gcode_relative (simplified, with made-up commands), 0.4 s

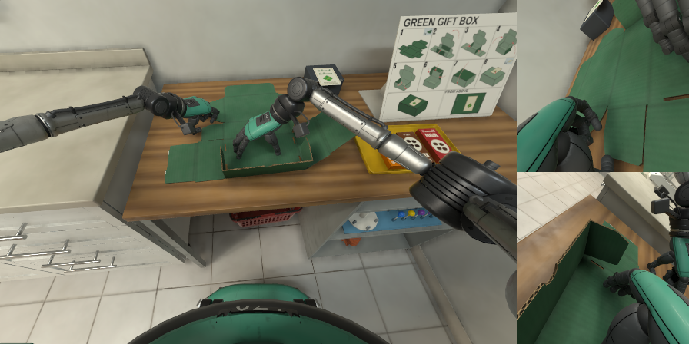R 513 0 21, 0 -1 -100, -6 100 -1, 96, tips 15 -12 123, 21 105 124, 4 106 125, -13 107 122, -28 104 102. L 642 177 9, 23 5 -97, -70 71 -13, 22, tips 15 -21 109, 16 -73 111, 6 -44 71, -10 -40 63, -21 -39 57. Base. Head 0 49. Camera 124 0 480, 57 0 -82, 0 -100 0

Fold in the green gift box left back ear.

T1 G91 G1 X0.5 Y0.4 Z-19.0
T2 G91 G1 X-0.3 Y1.2 Z-10.2 A0.5 B0.0 C0.0 S33.6
T2 M100 (thumb) -0.1 10.2 1.1
T2 M100 (index) -1.5 -9.3 -0.6
T2 M100 (middle) 0.0 -0.1 4.3
T2 M100 (ring) 0.1 0.0 4.2
T2 M100 (little) -1.1 -0.5 3.8
M100 (base) 0.0 -0.2 0.0
